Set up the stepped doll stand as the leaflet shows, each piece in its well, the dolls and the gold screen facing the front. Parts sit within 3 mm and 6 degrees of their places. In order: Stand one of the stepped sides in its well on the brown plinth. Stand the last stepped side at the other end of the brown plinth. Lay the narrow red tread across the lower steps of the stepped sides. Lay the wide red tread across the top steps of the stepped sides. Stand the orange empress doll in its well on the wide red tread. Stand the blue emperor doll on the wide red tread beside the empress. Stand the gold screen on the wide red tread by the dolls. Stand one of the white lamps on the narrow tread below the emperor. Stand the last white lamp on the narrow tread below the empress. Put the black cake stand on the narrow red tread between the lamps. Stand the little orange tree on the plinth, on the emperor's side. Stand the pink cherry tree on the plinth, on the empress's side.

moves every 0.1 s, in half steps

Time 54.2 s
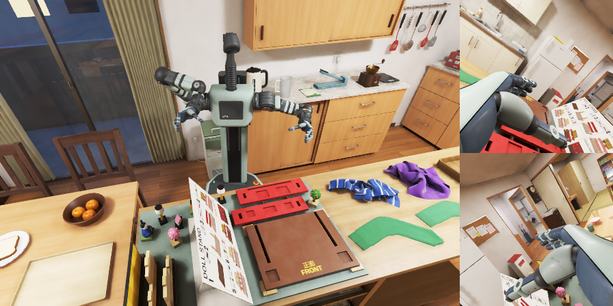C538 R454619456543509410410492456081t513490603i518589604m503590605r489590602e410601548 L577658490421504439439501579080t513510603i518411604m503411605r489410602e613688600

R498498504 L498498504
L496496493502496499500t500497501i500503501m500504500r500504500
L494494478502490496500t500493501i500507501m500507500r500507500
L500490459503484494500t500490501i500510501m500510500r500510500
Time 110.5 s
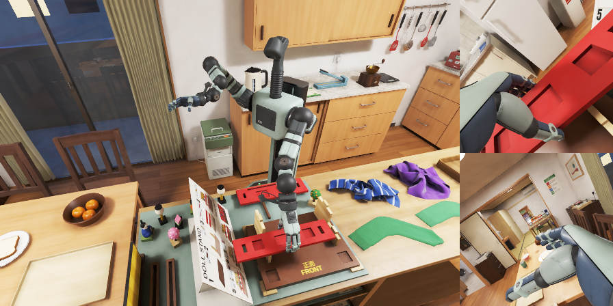C538 R437619491470509405405493529081t513490603i518589604m503590605r489590602e471601588 L541688368491600497478501598075t513503604i518416605m503415605r490415602e569616458

hold
hold
hold
hold
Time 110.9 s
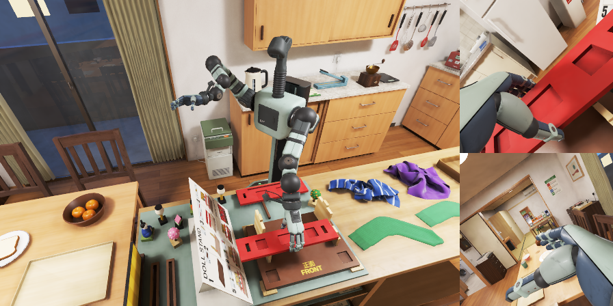C538 R440618491470509405405492530081t513490603i518589604m503590605r489590602e472601588 L544688369491600497478501597075t513503604i518416605m503415605r490415602e570617458

hold
hold
hold
hold
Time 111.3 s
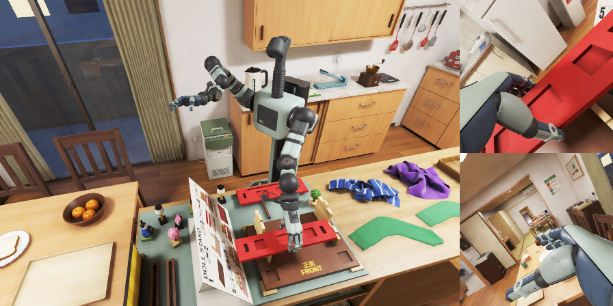C538 R439619491470509405405492530081t513490603i518589604m503590605r489590602e472601588 L543688369491600497478501598075t513503604i518416605m503415605r490415602e570617458

hold
L515498510
L533500518
L560504528
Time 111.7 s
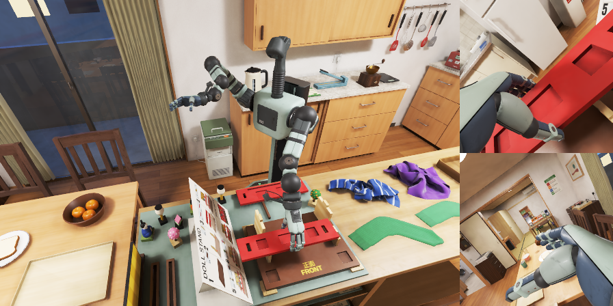C538 R439619491470509405405492530081t513490603i518589604m503590605r489590602e471601588 L545689369491600497478501597075t513503604i518416605m503415605r490415602e572614458

L576514537
L579530538501500502500
L568544530
L543544519
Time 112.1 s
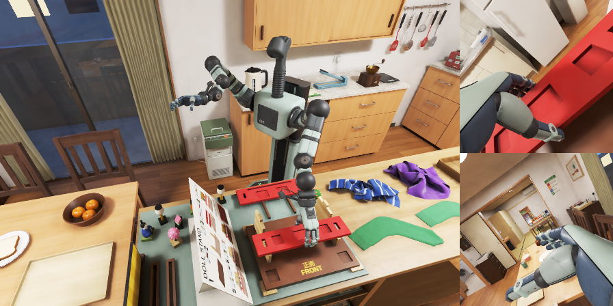C538 R440619491470509405405492529081t513490603i518589604m503590605r489590602e471601588 L562695376490599497478500598075t513503604i518416605m503415605r490415602e583609459

L522534510500500500500
L507518508
hold
L500496504
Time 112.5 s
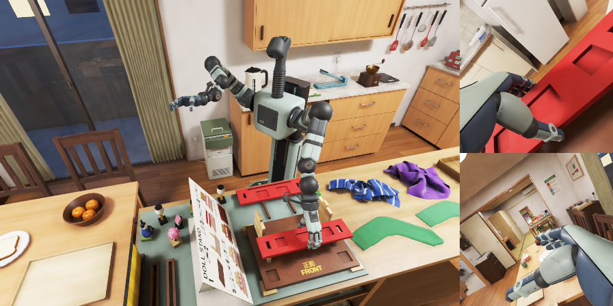C538 R439619491470509405405492530081t513490603i518589604m503590605r489590602e471601588 L564700377490599497478500598075t513503604i518416605m503415605r490415602e585610458

hold
hold
hold
L500504512
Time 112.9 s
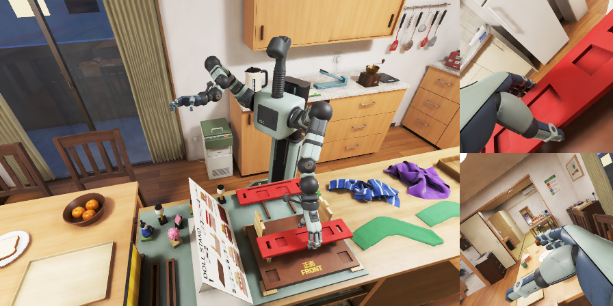C538 R439619491470509405405492530081t513490603i518589604m503590605r489590602e471601588 L564700377490599497478500598075t513503604i518416605m503415605r490415602e585611458

L497510520498500501500
L498512524
L497514523
L497514515
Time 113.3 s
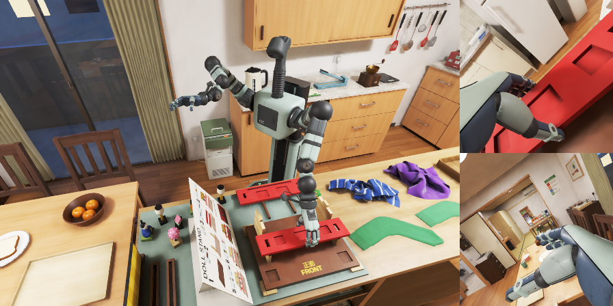C538 R439619491470509405405492530081t513490603i518589604m503590605r489590602e471601588 L564704382490599497478501598075t513503604i518416605m503415605r490415602e585610458

L499512507
L500504504501500502500
hold
hold
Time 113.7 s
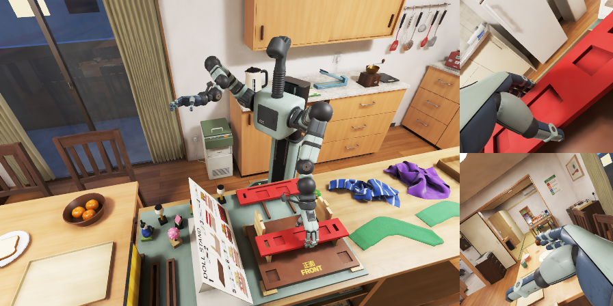C538 R439619491470509405405492530081t513490603i518589604m503590605r489590602e471601588 L564705382489599497478500598075t513503604i518416605m503415605r490415602e585611458

hold
L501504502t500469499r500507501
L501510502
L501512502
